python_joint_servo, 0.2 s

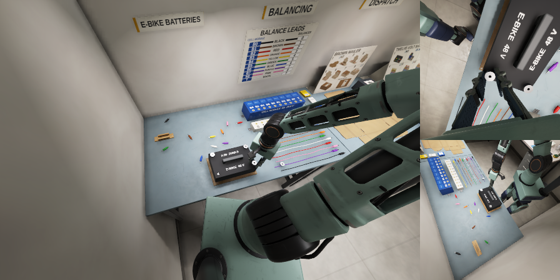R joints 64 41 60 144 -72 36 -91, 314 -47 109, 0 0 -100, 52 85 0, 23. Torso joints 449. Base. Camera -9 142 753, 56 6 -83, 10 -99 0
arm.servo_j([1.110, 0.711, 1.044, 2.506, -1.262, 0.636, -1.595])
arm.gripper.move(0.023)
torso.move(0.449)
base.move(0.000, 0.000, 0.000)

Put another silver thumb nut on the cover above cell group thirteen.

arm.servo_j([1.098, 0.718, 1.028, 2.506, -1.280, 0.630, -1.581])
arm.gripper.move(0.010)
